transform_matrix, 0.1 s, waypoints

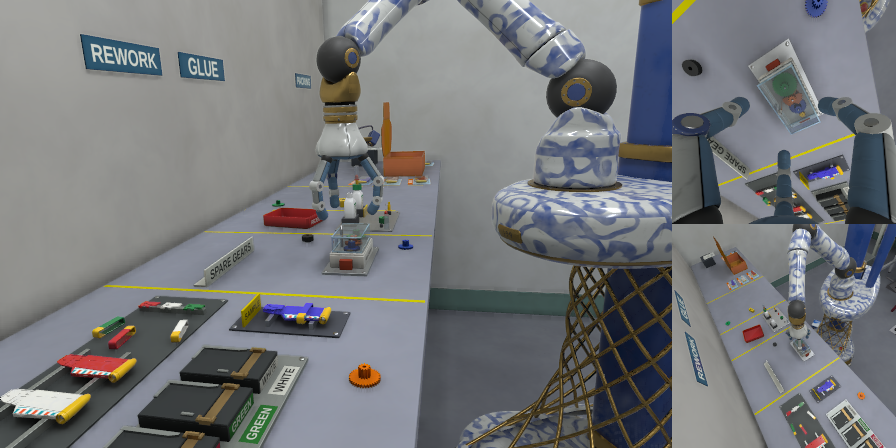R 491 -86 105, 1 -1 -100, 1 100 -1, 87, tips 0 -52 147, 45 26 147, -45 26 147. Base. Camera 746 699 282, -28 -93 -25, -95 30 -4
matrix: -1.000 0.008 0.008 0.491 0.008 1.000 -0.007 -0.086 -0.008 -0.007 -1.000 0.105; gripper: 0.087; thumb: 0.000 -0.052 0.147; index: 0.045 0.026 0.147; middle: -0.045 0.026 0.147
base: 0.000 0.000 0.000

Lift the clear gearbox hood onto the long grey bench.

matrix: -1.000 0.011 0.007 0.492 0.011 1.000 -0.009 -0.087 -0.007 -0.009 -1.000 0.103; gripper: 0.088; thumb: 0.000 -0.051 0.147
base: 0.001 0.000 0.000
